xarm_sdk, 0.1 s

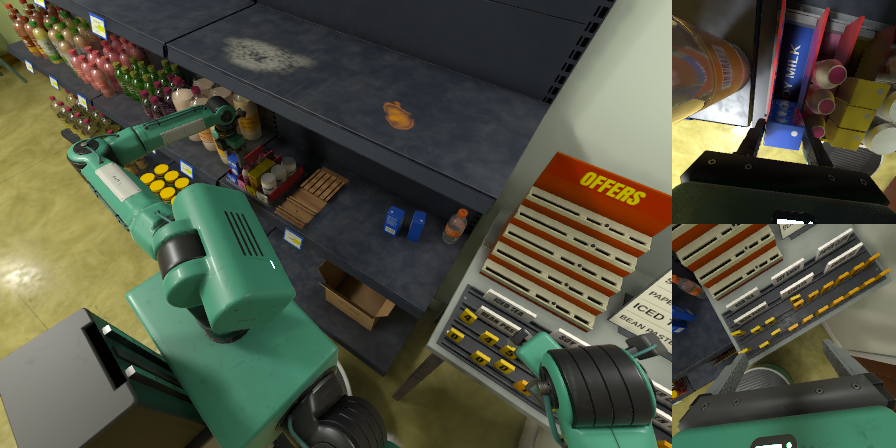R 357 -409 372, 41 -9 -91, -21 -98 0, 110. L 412 638 95, 0 0 -100, 16 -99 0, 54. Base. Camera 39 -248 916, 43 41 -81, 71 -70 2
right.set_servo_cartesian([357.3, -408.9, 371.8, 179.9, -24.7, -12.0])
right.set_gripper_position(850)
left.set_servo_cartesian([412.4, 637.7, 94.7, 179.9, 0.3, 9.3])
left.set_gripper_position(414)
base.move(0.0, 0.0, 0.0)

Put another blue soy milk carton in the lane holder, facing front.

right.set_servo_cartesian([357.0, -409.0, 372.0, 180.0, -24.7, -12.1])
left.set_servo_cartesian([412.4, 637.4, 99.6, 179.8, 0.2, 9.3])
left.set_gripper_position(484)
base.move(0.0, -0.1, 0.0)
